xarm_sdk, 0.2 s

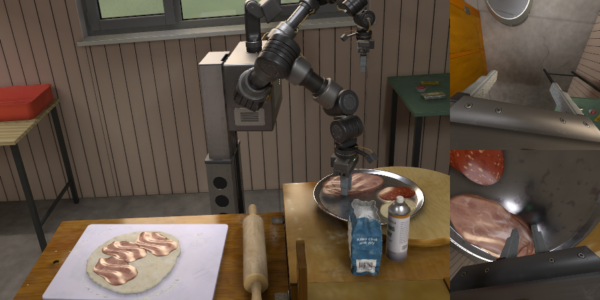R 402 -522 157, 1 2 -100, -29 -96 -3, 27. L 478 297 308, 0 0 -100, 0 100 0, 110. Base. Camera 378 -1934 978, -22 88 -43, 98 20 -9
right.set_servo_cartesian([401.5, -521.7, 157.0, -178.5, -0.1, -17.1])
right.set_gripper_position(207)
left.set_servo_cartesian([477.9, 296.5, 308.2, -180.0, 0.0, -180.0])
left.set_gripper_position(850)
base.move(0.0, 0.0, 0.0)

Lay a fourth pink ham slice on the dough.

right.set_servo_cartesian([403.3, -516.5, 154.8, -178.6, -0.1, -17.1])
left.set_servo_cartesian([478.0, 296.3, 308.1, -180.0, 0.0, -180.0])
base.move(0.1, 0.0, 0.0)
